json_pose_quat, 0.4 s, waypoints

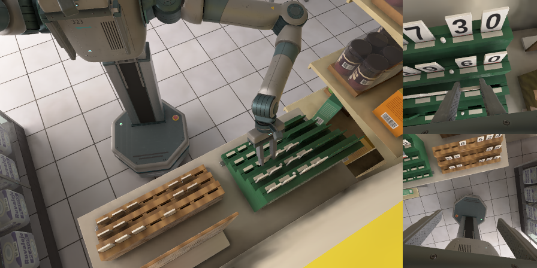R 360 53 642, 0 0 -100, 0 -100 0, 128. L 563 552 199, 40 15 -90, 35 -94 0, 43. Base. Camera 867 236 1150, -42 7 -90, 14 99 1
{"right": {"position": [0.360, 0.053, 0.642], "rotation": [0.000, 1.000, 0.000, -0.002], "gripper": 0.128}, "left": {"position": [0.563, 0.552, 0.199], "rotation": [0.039, -0.960, -0.172, -0.217], "gripper": 0.043}, "base": [0.000, 0.000, 0.000]}

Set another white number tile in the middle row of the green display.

{"right": {"position": [0.358, 0.053, 0.643], "rotation": [0.000, 1.000, 0.000, -0.001]}, "left": {"position": [0.565, 0.553, 0.190], "rotation": [0.040, -0.960, -0.172, -0.219], "gripper": 0.033}}
